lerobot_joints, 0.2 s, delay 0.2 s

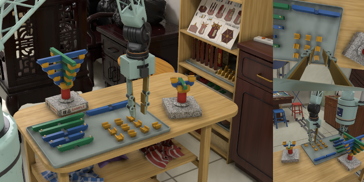R joints -27 59 101 -1 19 -62, 730 348 86, 1 0 -100, 100 0 1, 40. Torso joints 227. Base. Camera -79 -1015 923, 46 78 -43, 86 -51 -1
{"j1.pos": -26.6, "j2.pos": 58.9, "j3.pos": 101.5, "j4.pos": -0.9, "j5.pos": 19.2, "j6.pos": -62.4, "grip.pos": 22, "t1.pos": 227.5, "forward.pos": 0.0, "left.pos": 0.0, "turn_left.pos": 0.0}

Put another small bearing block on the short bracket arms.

{"j1.pos": -26.6, "j2.pos": 60.0, "j3.pos": 101.2, "j4.pos": -0.3, "j5.pos": 18.8, "j6.pos": -62.9, "grip.pos": 22, "t1.pos": 227.5, "forward.pos": 0.0, "left.pos": 0.0, "turn_left.pos": 0.0}
